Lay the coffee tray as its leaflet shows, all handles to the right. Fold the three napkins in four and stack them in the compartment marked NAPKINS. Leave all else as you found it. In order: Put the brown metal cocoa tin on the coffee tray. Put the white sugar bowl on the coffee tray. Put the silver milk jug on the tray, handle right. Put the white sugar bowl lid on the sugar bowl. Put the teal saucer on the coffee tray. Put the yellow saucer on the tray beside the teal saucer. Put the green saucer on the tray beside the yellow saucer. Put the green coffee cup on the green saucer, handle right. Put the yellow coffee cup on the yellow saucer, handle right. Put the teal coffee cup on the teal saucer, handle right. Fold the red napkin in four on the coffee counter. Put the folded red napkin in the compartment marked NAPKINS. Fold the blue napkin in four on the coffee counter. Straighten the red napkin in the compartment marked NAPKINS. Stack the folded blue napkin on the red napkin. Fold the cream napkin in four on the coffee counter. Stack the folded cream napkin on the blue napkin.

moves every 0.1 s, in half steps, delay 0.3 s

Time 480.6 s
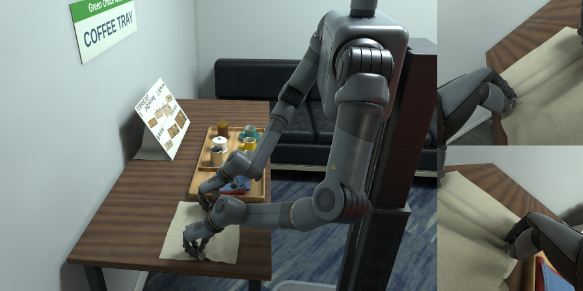C529 R490713515499600495401500514000t517540621i524555624m506557623r487553621e572625571 L482713462500600505599500486000t516462623i524448625m506447624r487453621e565623405

R500462502 L500462498
R498462500500500500500r500499500 L500462500
R496464501 L498464498
R496464501e495490517 L498464498
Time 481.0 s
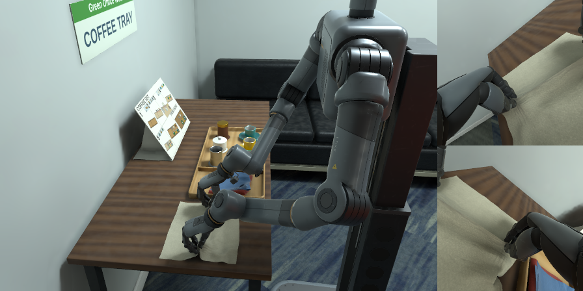C529 R490707515500600496401500513000t517541621i524556624m506556624r487553621e572624574 L482707462501600504599500487000t516462623i524448625m506447624r487453621e565621402

R496462501e491490518 L498464498
R496462501 L496464499
R494464499 L494462499
R492464499 L494462499e487482484
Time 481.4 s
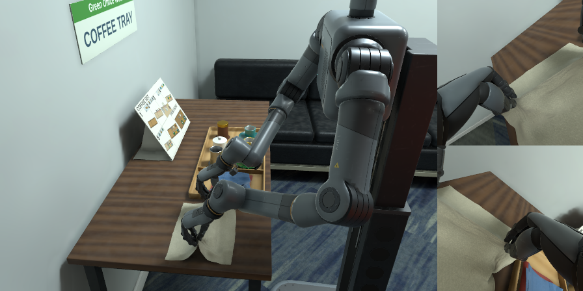C529 R489699515499600496401500513000t517541622i524556624m506556624r487552621e572623577 L481699461501600504599500487000t516462623i524448625m506447624r487453621e565618398

R492464499 L494464499
R492464499 L492464499
R492464501 L492464499
R492464501 L492464499
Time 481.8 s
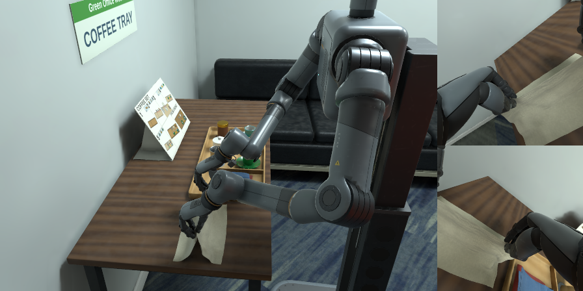C529 R488691515500600496401500513000t517541622i524556624m506556624r487552621e571621580 L480691461501600504599500487000t516462623i524448625m506447624r487453621e563615394

R492464499 L494464499
R492464499 L492464499
R490462500e485488509 L492464499
R490464500 L490464500
